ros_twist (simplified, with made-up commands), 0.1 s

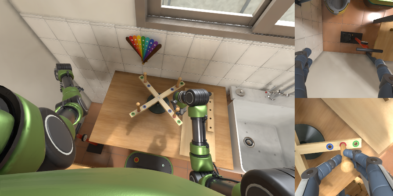R 427 -99 183, -8 -4 -100, -69 -72 9, 4, tips 0 -11 144, 12 7 146, -12 14 147. L 442 593 63, 0 0 -100, -100 0 0, 126, tips 0 75 145, 12 -74 147, -12 -74 147. Camera 97 14 908, 46 9 -88, 19 -98 0

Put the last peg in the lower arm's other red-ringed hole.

right_twist: {linear: {x: -0.004, y: -0.002, z: -0.039}, angular: {x: 0.00, y: 0.00, z: 0.00}}
right_gripper: {position: 0.000}
right_thumb: {thumb_x: 0.000, thumb_y: 0.000, thumb_z: 0.000}
right_index: {index_x: 0.000, index_y: 0.000, index_z: 0.000}
right_middle: {middle_x: 0.000, middle_y: 0.000, middle_z: 0.000}
left_twist: {linear: {x: 0.000, y: 0.000, z: 0.000}, angular: {x: 0.00, y: 0.00, z: 0.00}}
left_gripper: {position: 0.126}
left_thumb: {thumb_x: 0.000, thumb_y: 0.000, thumb_z: 0.000}
left_index: {index_x: 0.000, index_y: 0.000, index_z: 0.000}
left_middle: {middle_x: 0.000, middle_y: 0.000, middle_z: 0.000}
